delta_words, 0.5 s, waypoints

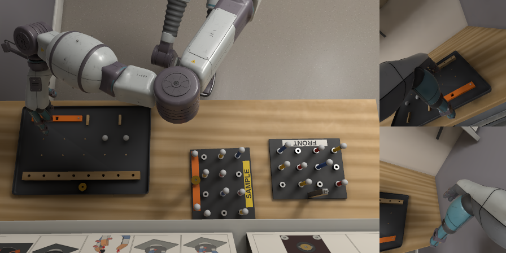R -646 837 318, 0 100 0, -47 0 -88, 119, tips 21 -14 152, 30 130 154, 6 130 155. L -448 1074 345, 1 98 -17, 0 17 98, 81, tips 21 11 153, 22 -127 154, 8 -54 93. Camera 1154, 0 96 27, 100 0 0

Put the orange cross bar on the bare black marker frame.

R right 0i500500500m500500500 L right 0 tipaway 2 close 7t500497500i500511501m500500500
